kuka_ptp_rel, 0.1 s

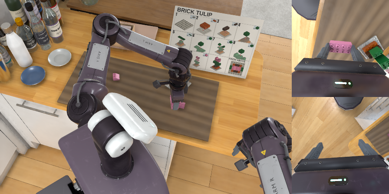R joints -23 146 46 119 -66 46 163, 407 -176 323, 0 0 -100, 0 100 0, 110. L joints 109 51 -119 108 -73 7 114, 457 244 111, 0 0 -100, 51 86 0, 62. Torso joints 830. Base. Camera -20 -232 1176, 30 45 -84, 83 -56 0

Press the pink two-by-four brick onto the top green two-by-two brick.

R: PTP_REL {A1 0.06, A2 -0.03, A3 -0.02, A4 0.00, A5 -0.03, A6 0.04, A7 -0.05}
L: PTP_REL {A1 1.28, A2 -1.04, A3 -0.89, A4 -5.27, A5 -1.07, A6 2.18, A7 -11.43}
L: GRIP(51.3)
